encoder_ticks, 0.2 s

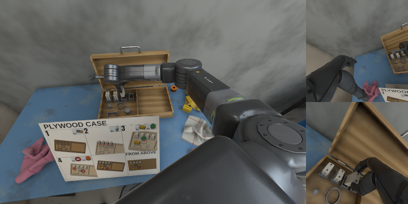R joints 73 23 -86 78 -143 81 -93, 597 -129 117, 0 -1 -100, 89 -45 1, 30, tips 14 23 124, 24 67 125, 6 68 125, -10 43 56, -22 42 51. L joints 101 42 -54 105 74 -111 54, 455 196 496, 0 0 -100, -100 0 0, 96, tips 15 12 123, 21 -106 124, 4 -106 125, -13 -107 122, -28 -104 102. Torso joints 343. Base. Head -30 52. Camera 64 -37 647, 52 -31 -79, -50 -87 1
2876,2306,1073,2939,416,2969,994,30,14,23,124,24,67,125,6,68,125,-10,43,56,-22,42,51,3196,2524,1430,3239,2894,790,2661,96,15,12,123,21,-106,124,4,-106,125,-13,-107,122,-28,-104,102,343,0,0,2048,1707,2639

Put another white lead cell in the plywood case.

2865,2302,1067,2927,405,2954,1001,15,17,43,119,23,56,123,6,59,122,-11,43,56,-21,41,52,3196,2524,1430,3238,2894,790,2661,96,15,12,123,21,-106,124,4,-106,125,-13,-107,122,-28,-104,102,343,0,0,2048,1707,2639
